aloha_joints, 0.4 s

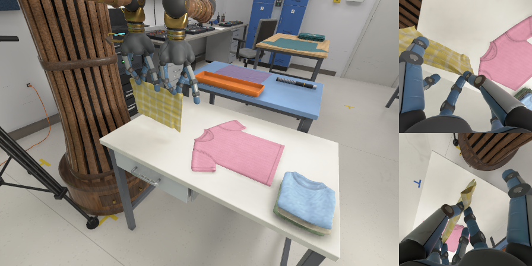R joints 10 69 -109 113 62 -82 13, 402 125 919, 0 0 -100, -9 100 0, 0, tips 0 -13 183, 116 0 177, 3 3 180, -116 0 177. L joints 57 53 -99 113 52 -97 -28, 564 194 919, 0 1 -100, -9 100 1, 0, tips 0 5 181, 115 0 177, 0 -12 180, -115 0 177. Torso joints 478. Base. Camera 1191 -205 1231, -63 53 -57, 61 79 6
[1.003, 0.918, -1.730, 1.972, 0.906, -1.698, -0.497, 0.00, 0.000, 0.005, 0.181, 0.115, 0.000, 0.177, 0.000, -0.012, 0.180, -0.115, 0.000, 0.177, 0.173, 1.196, -1.906, 1.972, 1.086, -1.431, 0.234, 0.00, 0.000, -0.013, 0.183, 0.116, 0.000, 0.177, 0.003, 0.003, 0.180, -0.116, 0.000, 0.177, 0.478, 0.000, 0.000, 0.000]

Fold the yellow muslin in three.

[0.956, 0.892, -1.736, 1.913, 0.873, -1.664, -0.495, 0.00, 0.000, -0.025, 0.160, 0.116, 0.000, 0.177, 0.000, 0.028, 0.149, -0.115, 0.000, 0.177, 0.219, 1.179, -1.948, 1.960, 1.052, -1.399, 0.201, 0.00, 0.000, 0.024, 0.158, 0.116, 0.000, 0.177, 0.000, -0.039, 0.149, -0.115, 0.000, 0.178, 0.478, 0.000, 0.000, 0.000]
